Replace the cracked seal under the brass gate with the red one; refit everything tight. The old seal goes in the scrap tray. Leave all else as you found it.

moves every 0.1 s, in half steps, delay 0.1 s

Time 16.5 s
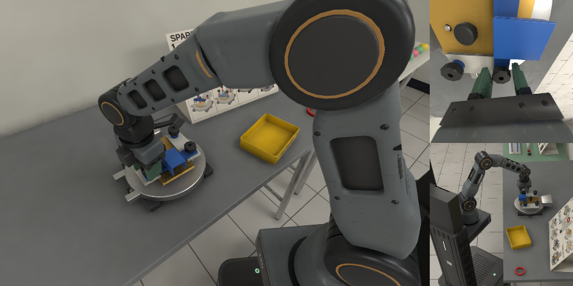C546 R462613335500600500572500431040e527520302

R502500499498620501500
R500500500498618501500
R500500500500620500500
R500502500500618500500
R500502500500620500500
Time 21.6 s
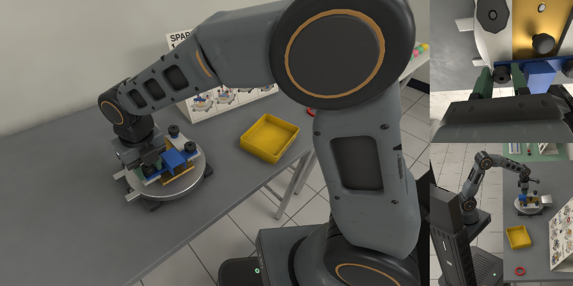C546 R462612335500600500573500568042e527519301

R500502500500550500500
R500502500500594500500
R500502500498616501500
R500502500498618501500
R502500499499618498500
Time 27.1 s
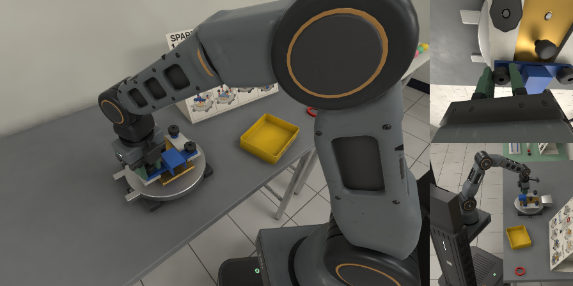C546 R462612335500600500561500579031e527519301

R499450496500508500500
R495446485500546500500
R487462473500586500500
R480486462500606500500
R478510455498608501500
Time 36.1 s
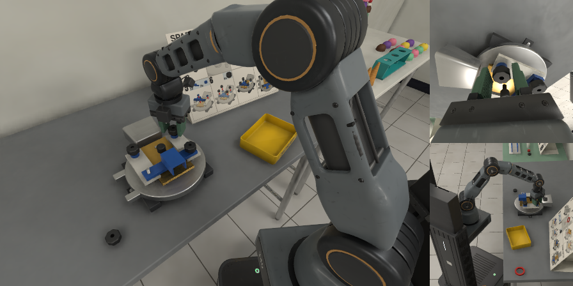C546 R473612371501600500596499472040e527525317

R500500500498594501500
R500502500500616500500
R500502500500618500500
R500500500500620500500
R500500500500620500500
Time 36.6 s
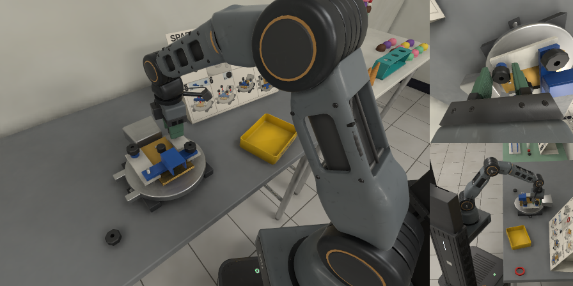C546 R473613371500600500537500407040e527526317

R500500500500620500500
R500500500501618502500
R500500500501620502500
R500500500500620500500
R500500500498620501500
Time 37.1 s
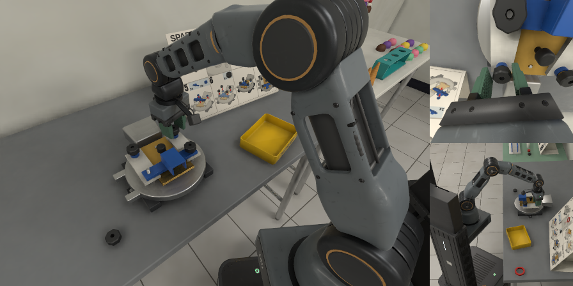C546 R473613371500600500432500426040e527525317

R500502500498620501500
R500500500500618500500
R497500499500618500500
R499500498501618502500
R500502500501620502500
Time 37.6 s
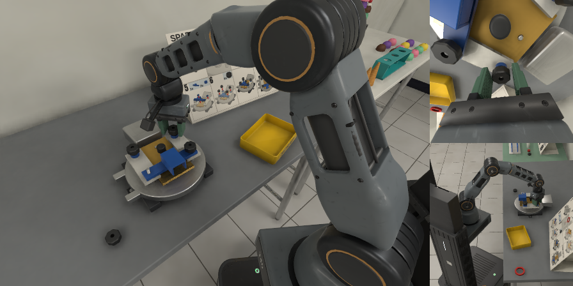C546 R472613371501600500404501529040e527526317

R500500500500618500500
R500500500500618500500
R500500500500620500500
R500500500501616502500
R500500500501596502500
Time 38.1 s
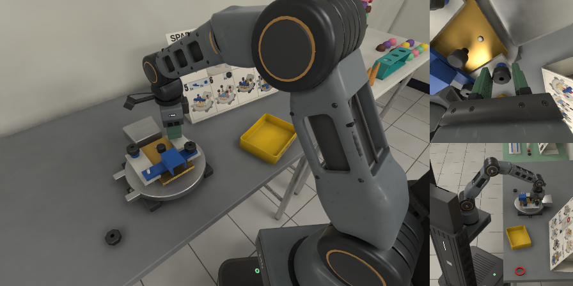C546 R473613371501600500484500599040e527526317

R500500500500570500461
R500500500500540500500
hold
hold
hold
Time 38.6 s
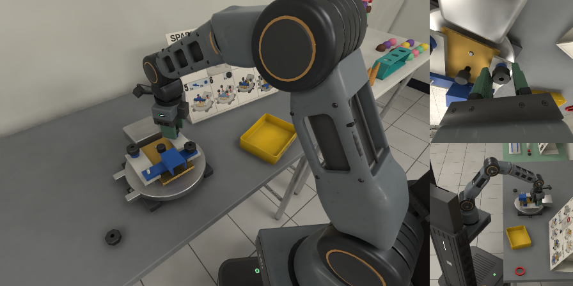C546 R473613371500600500528500596037e527526317

hold
R500500500500492500500
R500500500500450500500
R500498500500406500500
R500498500499386498500
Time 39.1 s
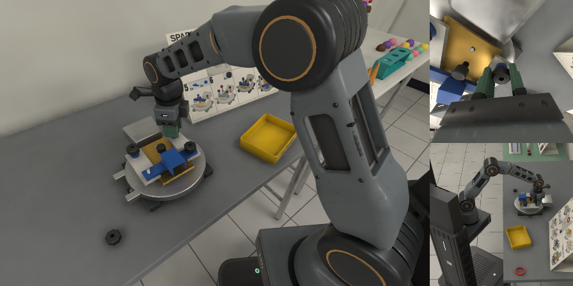C546 R473613371500600500502500600031e527526317

R500496500499380498500
R500496500499378498500
R500494500500380500500
R500494500500380500500
R500494500501380497500
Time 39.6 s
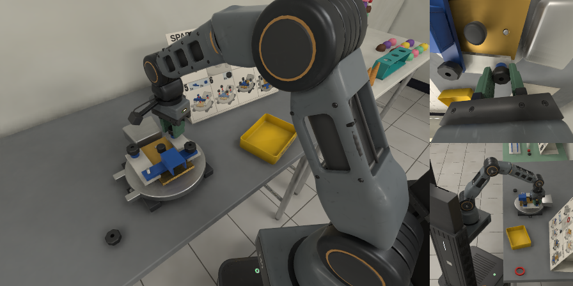C546 R473613371500600500411500546031e527526317

R500494500502380499500
R500494500502380499500
R500494500502380499500
R500494500502380499500
R500494500502378499500
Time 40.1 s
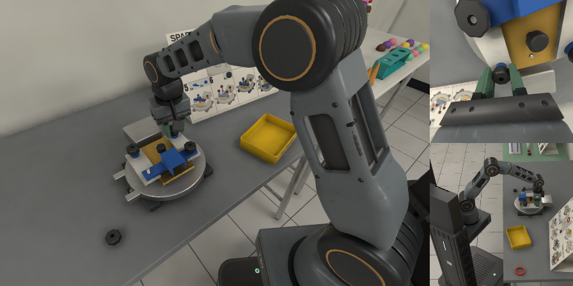C546 R473613371500600500420500440031e527526317

R500494500502380499500
R500494500502380499500
R500494500502380499500
R500494500502380499500
R500494500502378499500
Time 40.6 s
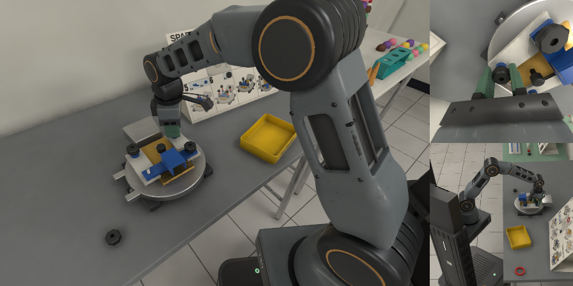C546 R473613371500600499508499400031e527526318

R500494500502380499500
R500494500503380501500
R500494500503378501500
R500494500503388501500
R500494500503430501500
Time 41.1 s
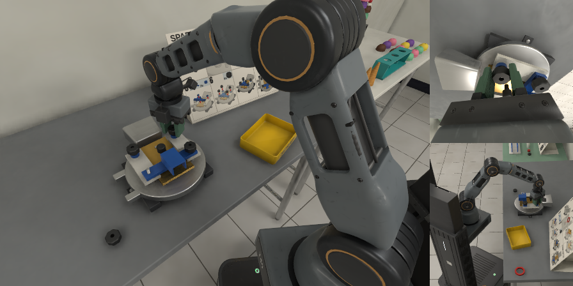C546 R473613371501600499597499475031e527526318

hold
hold
hold
R500494500500500500514
R500494500500500500509
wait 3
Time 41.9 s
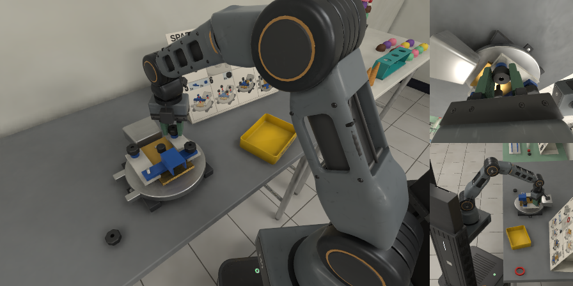C546 R472613371501600500600499495032e527526317

hold
R500504500500526500500
R502504499500574500500
R502502499500608500500
R500500500500618500500
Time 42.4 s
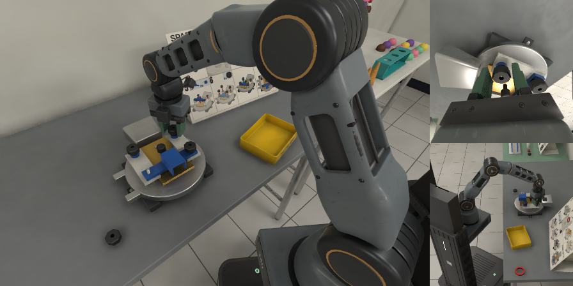C546 R473612371500600500592500460040e527525317

R500500500500620500500
R500502500500620500500
R500502500501618502500
R500500500501618502500
R500498500498618501500
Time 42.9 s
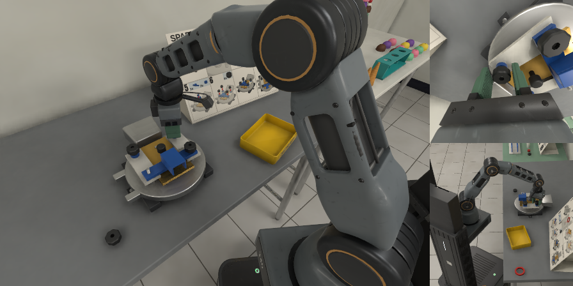C546 R473613371500600500504500400040e527525317

R500500500498620501500
R500502500500620500500
R499500498500620500500
R500500500501620502500
R500500500501620502500
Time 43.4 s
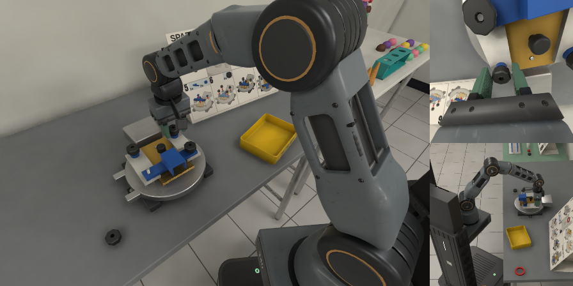C546 R473613371501600500418501443040e527526317

R500500500500618500500
R500500500498620501500
R500502500499620503500
R500500500501618502500
R500500500500620500500
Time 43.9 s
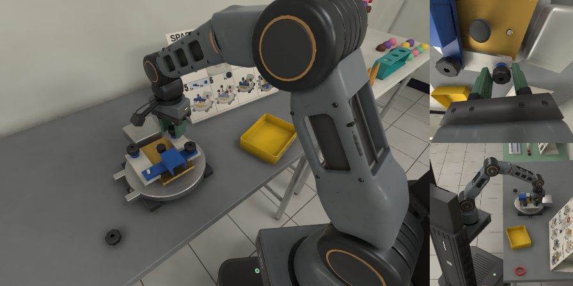C546 R473613371500600500419500558040e527526317

R500500500500618500500
R500500500500608500500
R500500500500586500500
R500500500500556500461
R500500500500524500500
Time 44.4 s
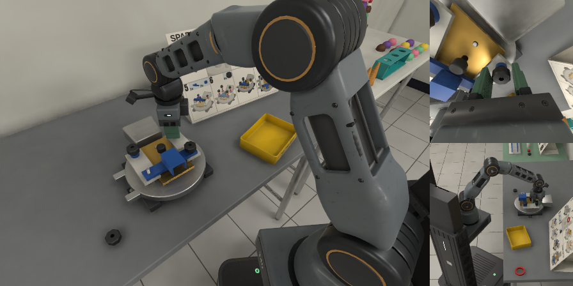C546 R473613371501600500499500600040e527526317

R500500500500506500500
hold
hold
hold
R500500500500472500500
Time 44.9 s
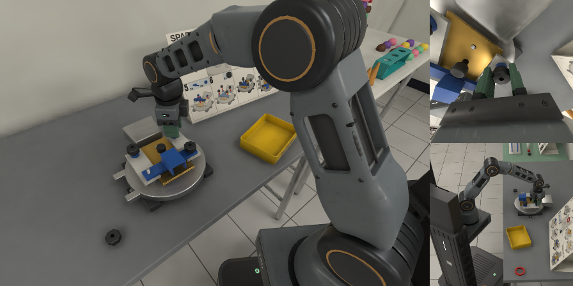C546 R473613371501600500505500600031e527526317

R500498500500426500500
R500498500500394500500
R500496500500382500500
R500496500500380500500
R500494500500378500500
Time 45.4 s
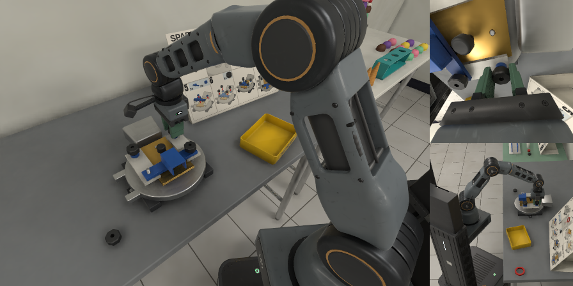C546 R473613371500600500432500573031e527526317

R500494500500378500500
R500494500502380499500
R500494500502380499500
R500494500502380499500
R500494500502378499500
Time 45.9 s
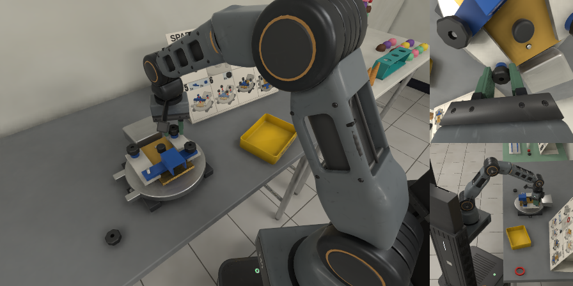C546 R473613371500600500405500470031e527526317

R500494500502380499500
R500494500502380499500
R500494500502378499500
R500494500502380499500
R500494500502380499500
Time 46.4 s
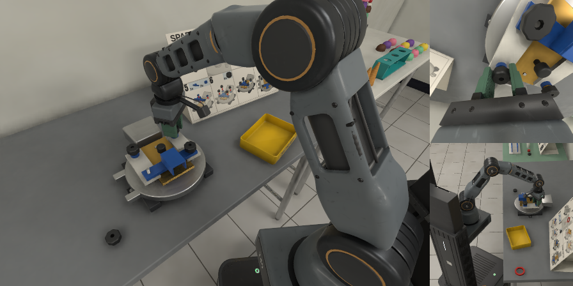C546 R472613371500600499475499403031e527526317

R500494500502380499500
R500494500502380499500
R500494500502380499500
R500494500503380501500
R500494500503380501500
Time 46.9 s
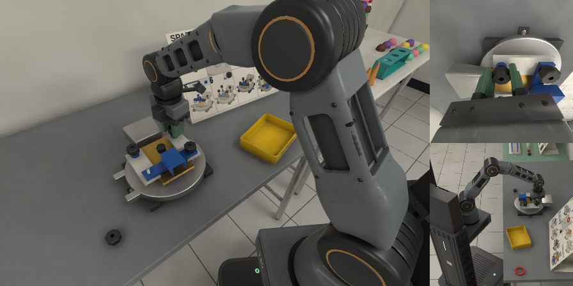C546 R472613371501600499577499436031e527526318

R500494500502380499500
R500494500502406499500
R500494500503454501500
hold
hold
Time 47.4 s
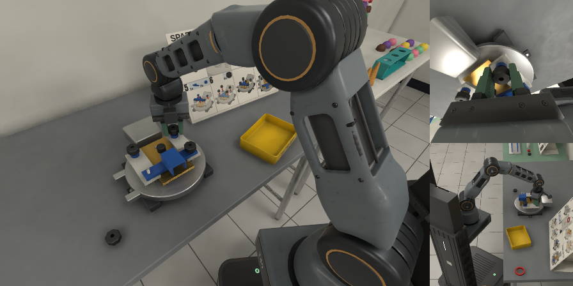C546 R473613371501600500598499518031e527525317

R500494500500502500514
R500494500500500500509
hold
hold
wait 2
R500502500500510500500
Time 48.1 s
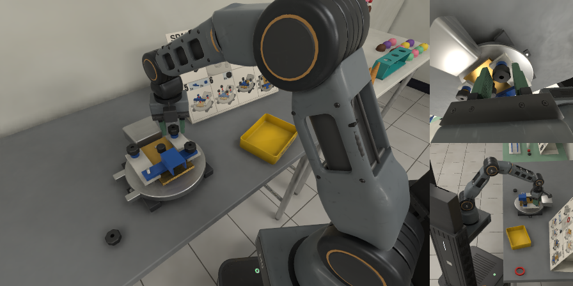C546 R472612371500600500598500518040e527525317

R500502500500550500500
R500502500500594500500
R500500500500616500500
R500500500498618501500
R500500500499620503500
